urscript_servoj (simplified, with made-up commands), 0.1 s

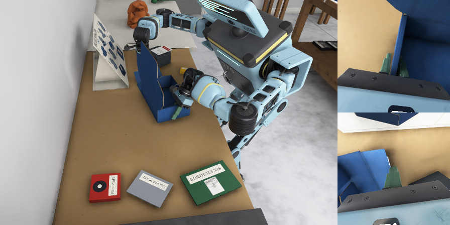R joints 118 67 -81 113 89 -96 53, 468 -356 46, -1 -3 -100, -12 -99 3, 0. L joints 117 24 -89 117 55 -94 83, 506 53 26, 48 2 -87, -13 -99 -10, 17. Torso joints 306. Base. Camera 992 829 841, -39 -65 -66, -87 49 3
right: servoj([2.0553, 1.1724, -1.4089, 1.9756, 1.5482, -1.6805, 0.9224])
right: rq_move(255)
left: servoj([2.0452, 0.4115, -1.5607, 2.0446, 0.9626, -1.6357, 1.4542])
left: rq_move(217)
set_torso([0.306])
set_base([0.000, 0.000, 0.0000])

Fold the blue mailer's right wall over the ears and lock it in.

right: servoj([2.0914, 1.1044, -1.3758, 1.9732, 1.5976, -1.7263, 0.9876])
right: rq_move(252)
left: servoj([2.0335, 0.4001, -1.5877, 2.0383, 0.9176, -1.6347, 1.4767])
set_base([0.000, 0.000, 0.0004])
